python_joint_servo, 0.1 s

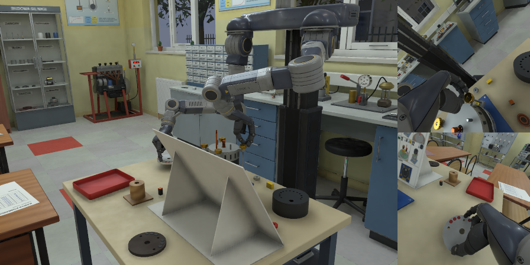R joints -7 10 35 84 34 -75 -35, 471 -226 867, -7 38 -92, 98 18 0, 54, tips 15 1 125, 16 93 126, 7 45 63, -10 43 56, -22 41 51. L joints 26 76 -100 82 106 -102 -128, 357 122 986, 0 0 -100, 99 -12 0, 0, tips 8 -51 116, 23 -63 125, 6 -64 125, -10 -40 60, -21 -40 54. Torso joints 700. Base. Camera 1137 954 1360, -55 -79 -28, -81 58 -3
right.servo_j([-0.119, 0.174, 0.616, 1.463, 0.591, -1.317, -0.615])
right.gripper.move(0.054)
right.move_thumb(0.015, 0.001, 0.125)
right.move_index(0.016, 0.093, 0.126)
right.move_middle(0.007, 0.045, 0.063)
right.move_ring(-0.010, 0.043, 0.056)
right.move_little(-0.022, 0.041, 0.051)
left.servo_j([0.460, 1.321, -1.749, 1.438, 1.849, -1.774, -2.242])
left.gripper.move(0.000)
left.move_thumb(0.008, -0.051, 0.116)
left.move_index(0.023, -0.063, 0.125)
left.move_middle(0.006, -0.064, 0.125)
left.move_ring(-0.010, -0.040, 0.060)
left.move_little(-0.021, -0.040, 0.054)
torso.move(0.700)
base.move(0.000, 0.000, 0.000)

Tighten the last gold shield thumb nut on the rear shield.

right.servo_j([-0.119, 0.180, 0.615, 1.459, 0.586, -1.316, -0.612])
right.gripper.move(0.039)
right.move_thumb(0.016, 0.028, 0.124)
right.move_index(0.017, 0.065, 0.125)
right.move_ring(-0.011, 0.043, 0.057)
right.move_little(-0.021, 0.041, 0.051)
left.servo_j([0.480, 1.315, -1.744, 1.418, 1.841, -1.762, -2.230])
left.gripper.move(0.038)
left.move_thumb(0.015, -0.016, 0.124)
left.move_index(0.023, -0.071, 0.125)
left.move_middle(0.006, -0.070, 0.125)
left.move_ring(-0.010, -0.040, 0.062)
left.move_little(-0.021, -0.039, 0.059)
